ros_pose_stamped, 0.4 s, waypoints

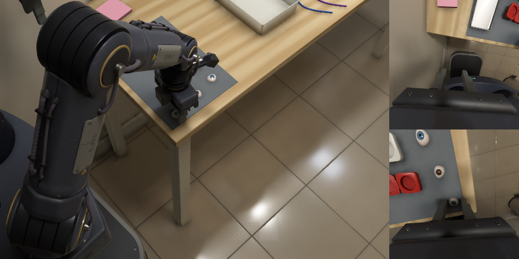R 433 -138 19, -1 0 -100, -22 -97 0, 35. L 323 191 190, 0 1 -100, 0 -100 -1, 38. Camera 58 -534 866, 38 34 -86, 69 -73 2
right_pose: {position: {x: 0.4326, y: -0.1380, z: 0.0187}, orientation: {x: -0.994, y: 0.112, z: 0.004, w: 0.000}}
right_gripper: {position: 0.0347}
left_pose: {position: {x: 0.3233, y: 0.1914, z: 0.1904}, orientation: {x: -1.000, y: 0.001, z: 0.000, w: 0.003}}
left_gripper: {position: 0.0378}

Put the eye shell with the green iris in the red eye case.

right_pose: {position: {x: 0.4325, y: -0.1375, z: 0.0137}, orientation: {x: -0.994, y: 0.113, z: -0.002, w: 0.001}}
right_gripper: {position: 0.0317}
left_pose: {position: {x: 0.3231, y: 0.1912, z: 0.1906}, orientation: {x: -1.000, y: 0.000, z: 0.001, w: 0.000}}
